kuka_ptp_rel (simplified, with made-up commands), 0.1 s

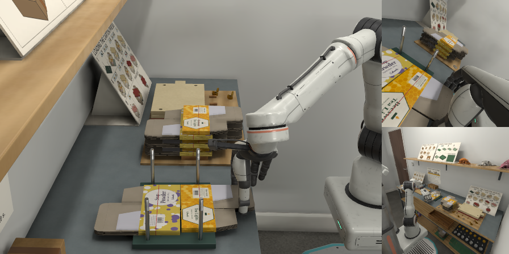R joints -42 17 95 -67 114 99, 491 221 35, 3 -1 -100, 2 -100 1, 106, tips 22 2 177, 30 130 178, 6 129 178, -18 127 172, -39 128 154. Torso joints 273. Base. Camera 622 1372 759, 0 -91 -42, -100 0 1

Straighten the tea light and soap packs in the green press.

GRIP(89.9)
SET_thumb({thumb_x 0.1, thumb_y 6.6, thumb_z -0.1})
SET_index({index_x 0.0, index_y -3.1, index_z 0.0})
SET_middle({middle_x 0.0, middle_y -2.1, middle_z 0.3})
